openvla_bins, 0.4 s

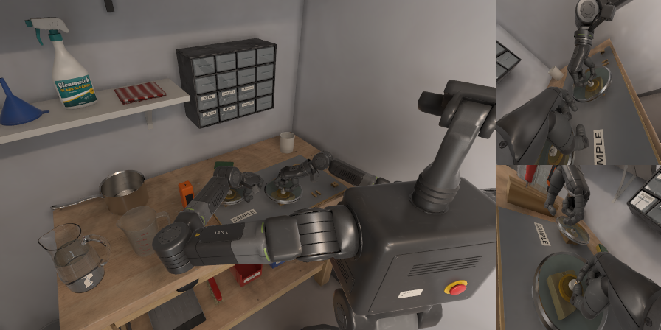R 151 109 1194, -21 79 58, -94 -32 9, 0, tips 18 35 106, 19 56 108, 6 44 71, -10 40 64, -22 39 57. L 27 121 1093, 12 72 68, -59 60 -54, 16, tips 17 -25 106, 17 -69 108, 6 -43 74, -10 -40 66, -21 -39 60. Base. Camera 836, -1 -81 -58

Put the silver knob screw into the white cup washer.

128 128 128 128 128 128 14 129 125 128 127 132 128 128 128 128 128 128 128 128 128 128 128 128 128 128 128 128 43 128 128 128 128 128 128 128 128 128 128 128 128 128 128 128 128 128 128
